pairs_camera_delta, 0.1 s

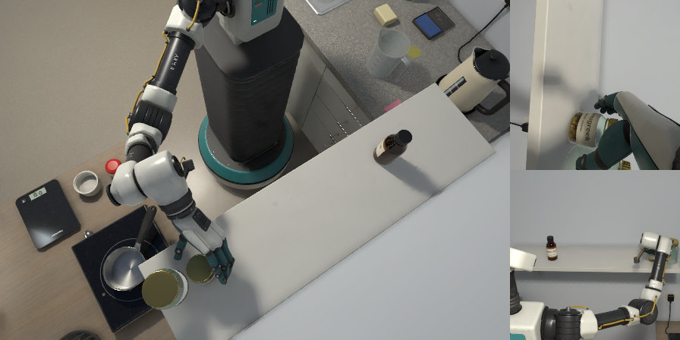R -116 196 742, -23 85 48, 95 30 -6, 89, tips 15 -3 124, 21 101 125, 3 101 126, -13 107 122, -28 104 102. Camera 817, 4 -30 -95

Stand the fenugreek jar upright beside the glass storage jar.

position x=+8 y=-26 z=-10 grip=+1 thumb thumb_x=+0 thumb_y=+0 thumb_z=+0 index index_x=+0 index_y=+0 index_z=+1 middle middle_x=+1 middle_y=+0 middle_z=-1
